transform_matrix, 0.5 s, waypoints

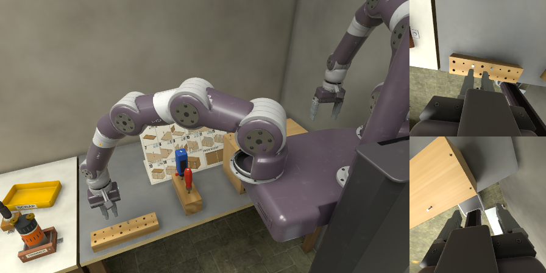R 380 -273 1122, -1 0 -100, -20 -98 0, 80. L 307 606 915, 0 -1 -100, 11 -99 1, 20. Base. Camera -359 435 1659, 79 -22 -57, -27 -96 -2
right matrix: 0.979 -0.202 -0.006 0.380 -0.202 -0.979 0.001 -0.273 -0.006 0.000 -1.000 1.122; gripper: 0.080
left matrix: 0.994 0.109 -0.005 0.307 0.109 -0.994 -0.009 0.606 -0.006 0.008 -1.000 0.915; gripper: 0.020
base: 0.000 0.000 0.000

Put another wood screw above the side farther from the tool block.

right matrix: 0.979 -0.202 -0.006 0.380 -0.202 -0.979 0.002 -0.273 -0.007 -0.001 -1.000 1.122
left matrix: 0.993 0.116 -0.002 0.305 0.116 -0.993 0.005 0.621 -0.002 -0.005 -1.000 0.903
